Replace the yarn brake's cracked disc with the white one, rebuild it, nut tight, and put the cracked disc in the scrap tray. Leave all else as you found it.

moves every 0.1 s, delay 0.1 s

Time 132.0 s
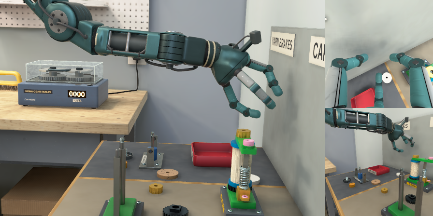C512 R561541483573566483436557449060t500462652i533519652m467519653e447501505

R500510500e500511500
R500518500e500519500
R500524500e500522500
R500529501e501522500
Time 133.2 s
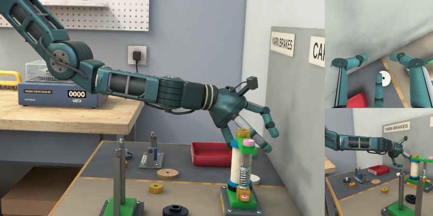C512 R561568483573566483436557449060t500462652i533519652m467519653e447526505

R500516500e498524501
R500509500e498517501
hold
hold
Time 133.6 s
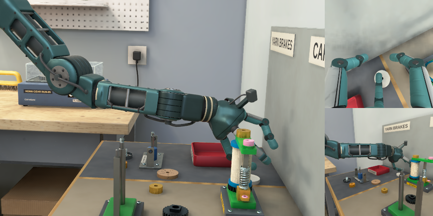C512 R562572483573566483436557449060t500462652i533519652m467519653e447532505

hold
hold
hold
R498506501
R495511501
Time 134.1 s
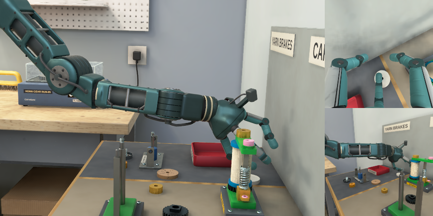C512 R561573483573566483436557449060t500462652i533519652m467519653e447532505

R494513501
R495511501
R497509501
R499506500
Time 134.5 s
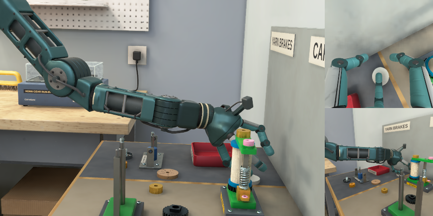C512 R559578483573566483436557449060t500462652i533519652m467519653e445534505

R500505500
R500505500
R497505500
R492504500
